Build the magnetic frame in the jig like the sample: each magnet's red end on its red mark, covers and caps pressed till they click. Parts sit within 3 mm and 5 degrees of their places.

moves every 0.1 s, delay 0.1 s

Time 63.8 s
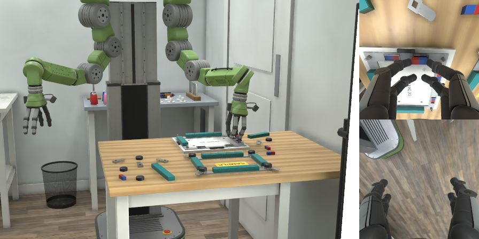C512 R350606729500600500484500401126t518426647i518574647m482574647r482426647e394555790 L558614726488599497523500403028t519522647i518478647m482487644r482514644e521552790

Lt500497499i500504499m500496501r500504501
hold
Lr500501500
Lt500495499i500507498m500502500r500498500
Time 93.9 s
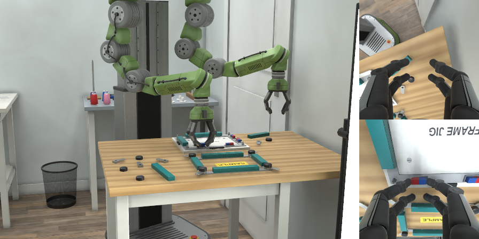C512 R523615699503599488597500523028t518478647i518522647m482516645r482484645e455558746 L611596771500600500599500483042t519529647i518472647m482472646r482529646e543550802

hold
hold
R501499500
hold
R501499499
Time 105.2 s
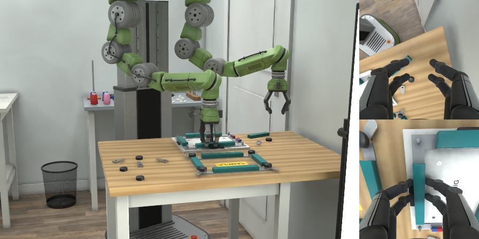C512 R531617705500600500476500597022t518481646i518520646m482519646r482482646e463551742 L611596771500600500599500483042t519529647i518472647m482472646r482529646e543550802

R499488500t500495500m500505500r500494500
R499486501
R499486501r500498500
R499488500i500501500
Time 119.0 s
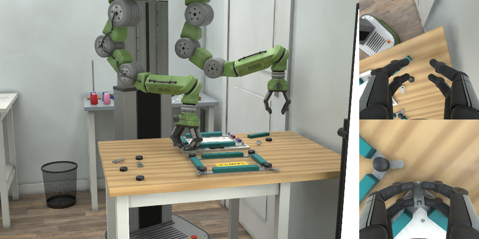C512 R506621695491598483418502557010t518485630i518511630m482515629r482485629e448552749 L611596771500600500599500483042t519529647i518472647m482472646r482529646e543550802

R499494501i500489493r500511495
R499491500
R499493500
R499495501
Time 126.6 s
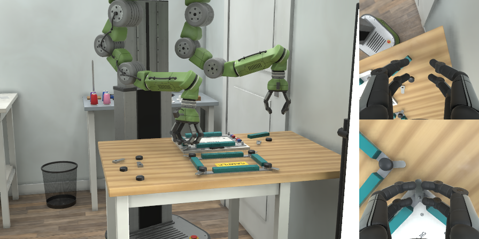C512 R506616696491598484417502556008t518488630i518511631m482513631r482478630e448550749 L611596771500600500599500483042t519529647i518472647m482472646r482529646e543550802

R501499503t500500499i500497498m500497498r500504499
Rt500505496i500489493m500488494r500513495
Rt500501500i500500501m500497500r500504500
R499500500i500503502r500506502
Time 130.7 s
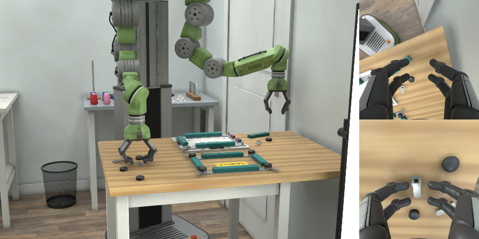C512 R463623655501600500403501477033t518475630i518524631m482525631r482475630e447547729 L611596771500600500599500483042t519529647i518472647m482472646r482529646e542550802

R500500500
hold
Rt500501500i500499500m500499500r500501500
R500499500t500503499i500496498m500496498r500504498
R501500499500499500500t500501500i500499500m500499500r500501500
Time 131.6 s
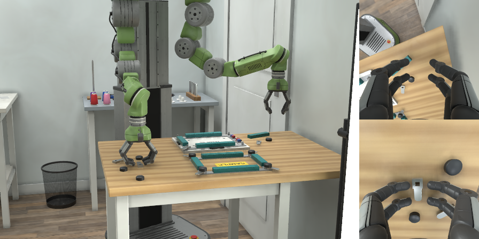C512 R464624654500600500403500476031t518476630i518523630m482523631r482477630e448547728 L611596771500600500599500483042t519529647i518472647m482472646r482529646e542550802

R500504501
R500502501
R499502501
hold
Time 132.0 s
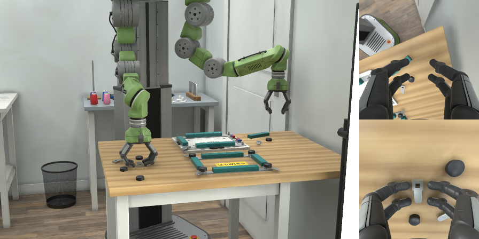C512 R464625654500600500403500476031t518476630i518523630m482523630r482477630e448548728 L611596771500600500599500483042t519529647i518472647m482472646r482529646e542550802

Ri500501501
hold
Rt500502501i500498501m500498501r500502501
R501502502t500505500i500496500m500496500r500505500
R501502502500499500500i500495500m500495500
R501502502t500504500i500495500m500495500r500505500
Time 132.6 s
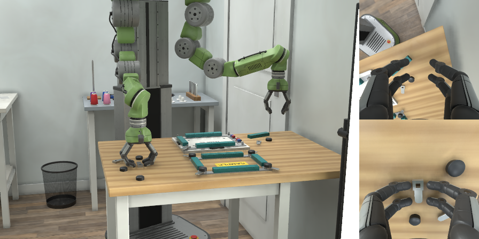C512 R464625654500600500403500476026t518479631i518521630m482521630r482479630e448548728 L611596771500600500599500483042t519529647i518472647m482472646r482529646e543550802

Ri500496500m500496500r500505500
Rt500502501i500496501m500496501
Rt500502501i500496501m500496501r500504501
Rt500503500i500498500m500496500r500504500
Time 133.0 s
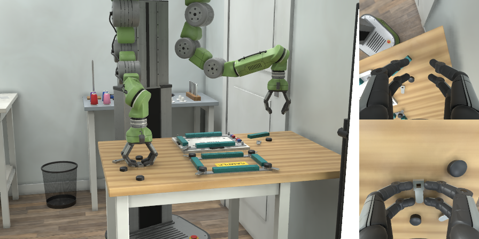C512 R465625654500600500403500475019t518482630i518517630m482517630r482484630e448548728 L611596771500600500599500483042t519529647i518472647m482472646r482529646e543550802

Rt500498500i500501500m500495500r500505500
Rt500501499i500497499m500498499r500502499
Rt500504498i500492497m500494497r500506497
Rt500508496i500487494m500489494r500510494
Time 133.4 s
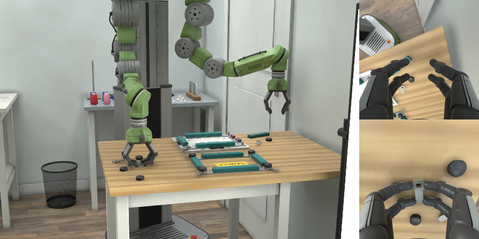C512 R465625654500600500403500475018t518482630i518516630m482514631r482486631e448548728 L611596771500600500599500483042t519529647i518472647m482472646r482529646e543550802

R499501501t500508496i500487494m500488494r500512494
R499497501i500488494r500511494
R499493502m500490495
R502486503
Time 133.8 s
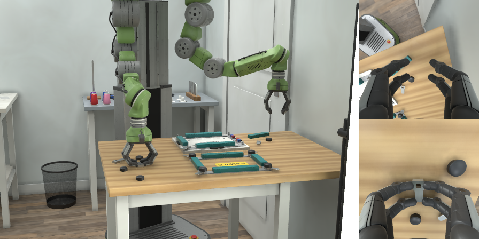C512 R465625654500600500403500475015t518484630i518514630m482513630r482487629e448548728 L611596771500600500599500483042t519529647i518472647m482472646r482529646e543550802

R508480508500498500500
R519477518500494500500
R529479530500491500500
R536484539500489500500
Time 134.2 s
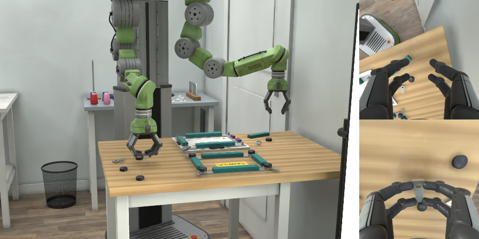C512 R470617660500600500405500469015t518484630i518514630m482513630r482487629e448546732 L611596771500600500599500483042t519529647i518472647m482472646r482529646e542550802

R539489545501487500500
R537494549501486500500
R532498551501486500500e492505526
R527500553501486499500e488505526
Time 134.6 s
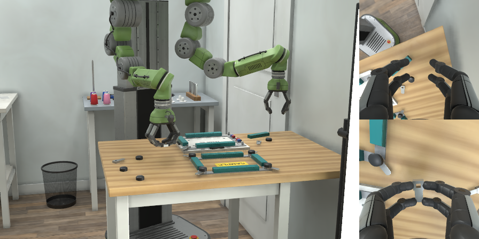C512 R485613677500600499411499454015t518484630i518514630m482513630r482487629e447545744 L611596771500600500599500483042t519529647i518472647m482472646r482529646e543550802

R522501555501486499500e485504524
R517500556501487499500e481503522
R513501558501487500500e478507519 Le500500500
R508500559501486500500
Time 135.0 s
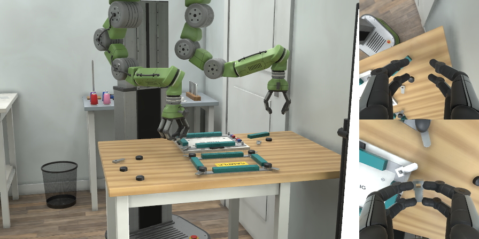C512 R496612703500600499424499435015t518484630i518514630m482513630r482487629e441547755 L611596771500600500599500483042t519529647i518472647m482472646r482529646e543550802

R503500560501486499500
R498501562501486499500
R495502562501487500500
R492504553501489500500
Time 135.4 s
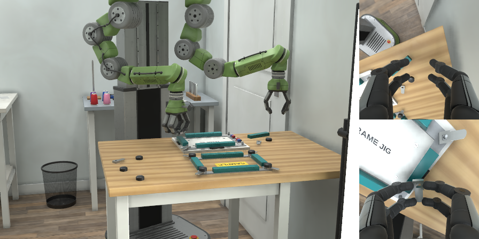C512 R497613729500600499439499421015t518484630i518514630m482513629r482487629e428547761 L611596771500600500599500483042t519529647i518472647m482472646r482529646e543550802

R491507542502491500500
R494508525502495500500
R497508511501498500500
R499506504
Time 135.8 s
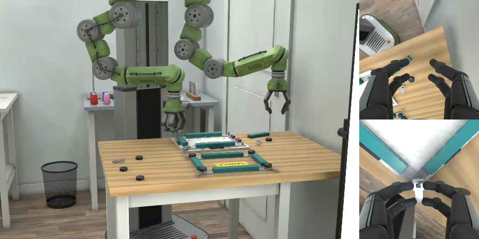C512 R494615744500600500448500415015t518484630i518514630m482513629r482487630e419546758 L611596771500600500599500483042t519529647i518472647m482472646r482529646e543550802

R500504501
R500502500
R499501501
hold
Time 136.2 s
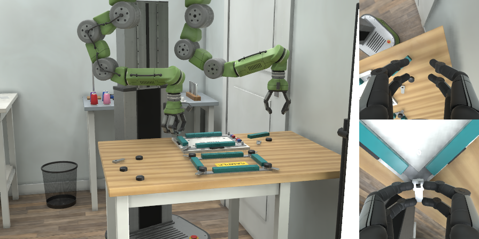C512 R494617744500600500448500415015t518484630i518514630m482513629r482487630e419547758 L611596771500600500599500483042t519529647i518472647m482472646r482529646e543550802

hold
R499501500502500503500
R500503499503501506500e514509499 Le500499500
R501505499502501505500
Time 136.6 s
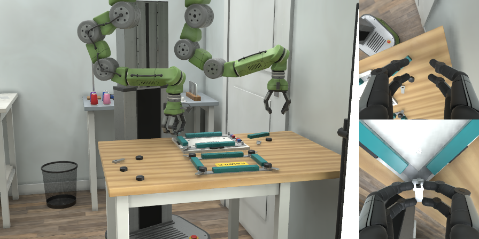C512 R494617744497600502448500415015t518484630i518514630m482513629r482487630e420547758 L611596771500600500599500483042t519529647i518472647m482472646r482529646e543550802

R500507500501500503500
R499507500
R499506500
R499504500
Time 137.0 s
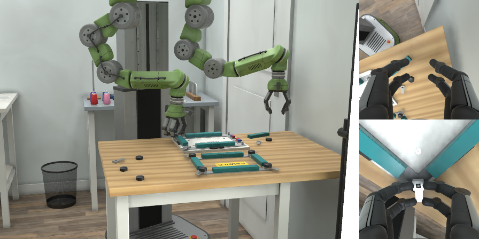C512 R494620744492600503447499415015t518484630i518514630m482513629r482487630e424550757 L611596771500600500599500483042t519529647i518472647m482472646r482529646e543550802

hold
R500501501
hold
hold
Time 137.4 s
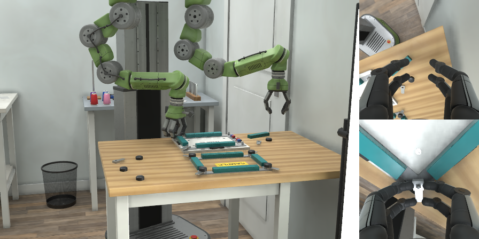C512 R494621744493600503447499415015t518484630i518514630m482513630r482487629e424550757 L611596771500600500599500483042t519529647i518472647m482472646r482529646e543550802

hold
Rt500504498i500493497m500495498r500505498
R499500500t500500499i500499500m500499500r500501500
Rt500499500i500501500m500501500r500499500
Rt500498500i500502500m500502500r500498500
R499497501t500498500i500502500m500503500r500497500e499503500
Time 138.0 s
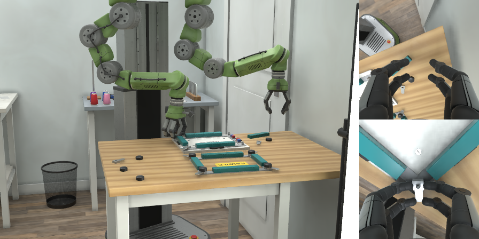C512 R494621744493600503447499415017t518482630i518515630m482513630r482487630e424550757 L611596771500600500599500483042t519529647i518472647m482472646r482529646e543550802

R499492501t500497500i500503500m500503500r500497500e499505500 Le500500500
R499486499t500492500i500509500m500510500r500490500e500504500 Le500498500
R500482497500502500500t500490501i500511500m500513500r500487500e502502501 Le500497500
R502482487500506500500e507502503 Le500498500
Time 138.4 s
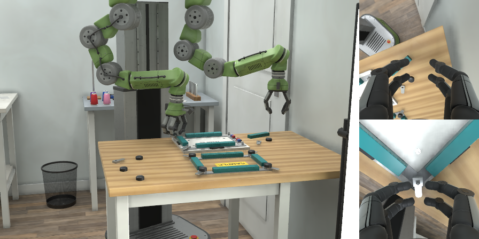C512 R494617744493600503447499415028t518477630i518521631m482519630r482481630e423552757 L611596771500600500599500483042t519529647i518472647m482472646r482529646e543550802

R504484475501511500500t500497501m500507501r500493501e514500505
R506490459503519500500e523500505
R505495446504526499500t500501500i500501500e530502501
R499498441504529499500e531504495
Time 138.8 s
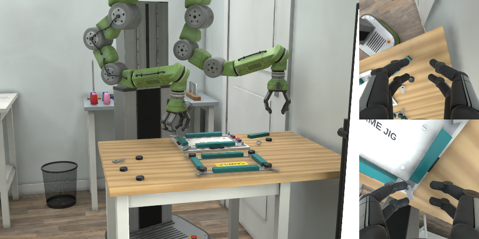C512 R496612733494600507434501425041t518471631i518528631m482528631r482472631e429552759 L611596771500600500599500483042t519529647i518472647m482472646r482529646e542549802

R493499442504530500500
R485500444504531501500
R478500447504531501500
R471500451504531502500
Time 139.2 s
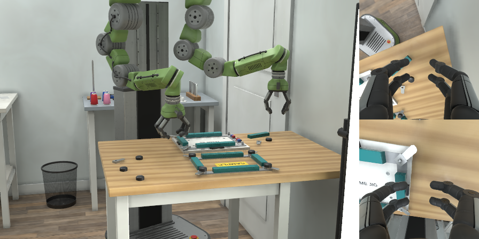C512 R493611706501599517406506467040t518472631i518528631m482528631r482471631e441554755 L611596771500600500599500483042t519529647i518472647m482472646r482529646e542549802

R464500454504531502500
R458502459505530503500
R454504463505529503500
R456509470504524503500
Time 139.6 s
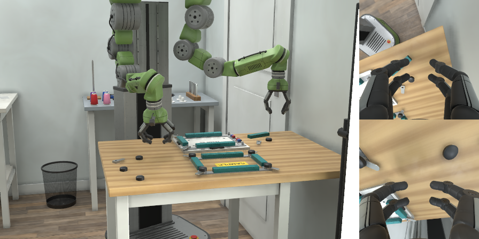C512 R477612687507597524401504512040t518472631i518528631m482528631r482471631e446553746 L611596771500600500599500483042t519529647i518472647m482472646r482529646e542549802

R462513479503519503500
R476515489502511502500
R489515496501505502500
R497512499
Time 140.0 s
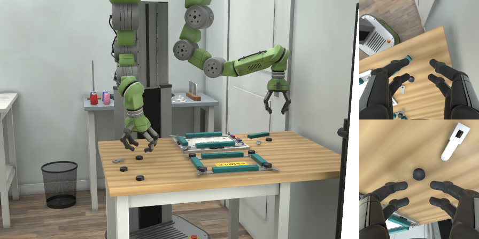C512 R464617679511596526407501535040t518472631i518528631m482528631r482471631e445555739 L611596771500600500599500483042t519529647i518472647m482472646r482529646e542549802

R500508501
R500504501499500500500
hold
hold
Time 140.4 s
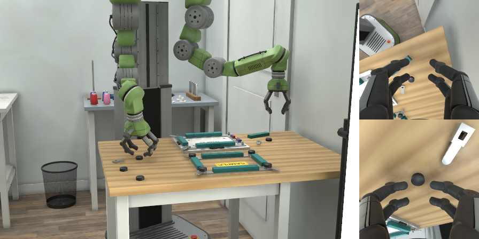C512 R464620678510596526407500536040t518472631i518528631m482528631r482471631e445556738 L611596771500600500599500483042t519529647i518472647m482472646r482529646e542549802

hold
R500506501t500506500i500494500m500494500r500506500
R501511500t500511500i500489500m500489500r500511500
R501509500t500502499i500496499m500496499r500504499
R500504500i500499500m500499500r500501500
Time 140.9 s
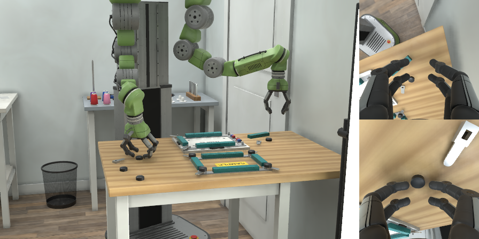C512 R464623678510596526407500536031t518477631i518524631m482524631r482476631e445557738 L611596771500600500599500483042t519529647i518472647m482472646r482529646e542549802

Rt500495500i500501500m500496500r500504500
R499501501t500499499i500496499m500495498r500505498
Rt500504498i500490497m500489496r500511496
Rt500510497i500484494m500485493r500515493
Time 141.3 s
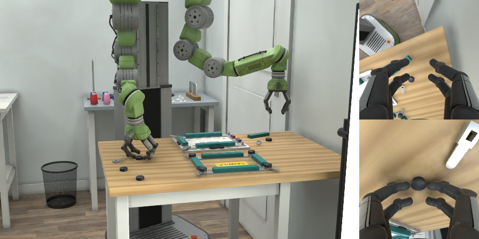C512 R464624678510596526407500536030t518476630i518521630m482519631r482480631e445558738 L611596771500600500599500483042t519529647i518472647m482472646r482529646e542549802

Rt500510497i500486494m500487494r500513494
Rt500509498i500489496m500492497r500508497
Rt500509497i500488495
Ri500488495m500498500r500502500
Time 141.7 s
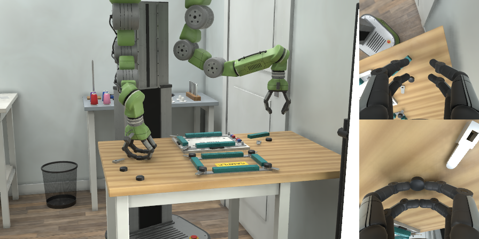C512 R464624678510596526407500536022t518478629i518517629m482507625r482493625e445558738 L611596771500600500599500483042t519529647i518472647m482472646r482529646e542549802

Rt500506498i500490496m500501501r500499501
R499500501t500504498i500492497m500503502r500497502
R499497501t500503499i500494498m500505503r500495503
R500492502t500502500i500496499m500505503r500495503
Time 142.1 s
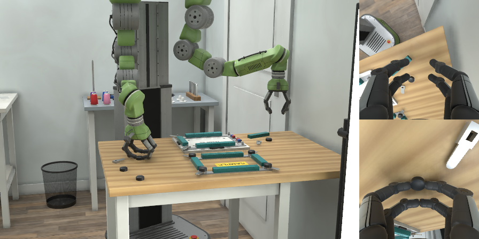C512 R464624678510596525407500536023t518479630i518517630m482508626r482492626e445558738 L611596771500600500599500483042t519529647i518472647m482472646r482529646e542549802

R503485503500498500500t500502499i500497499m500505502r500495502
R508481507500494500500t500501499
R520479518500487500500t500501499i500498499m500503501r500497501
R531479529500479500500t500501500m500503501r500497501
